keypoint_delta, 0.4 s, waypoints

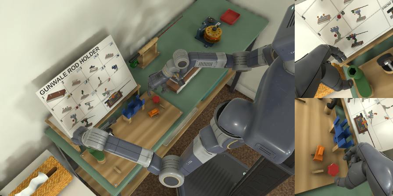R 43 1174 804, 0 100 0, -97 0 -25, 33, tips 15 13 124, 15 80 125, 6 44 75, -9 40 66, -22 39 59. L -256 1123 515, 0 100 1, 77 0 -64, 56, tips 15 -12 125, 23 -82 126, 6 -83 125, -10 -40 66, -21 -39 60. Base. Camera 1252, 0 83 55, 100 0 0

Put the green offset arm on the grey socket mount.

R499548497505499503497499499t500500500i500501500m500500500r500500500l500500500 L500549502504499495498500502t500501500i500500500m500500500r500500500l500500500
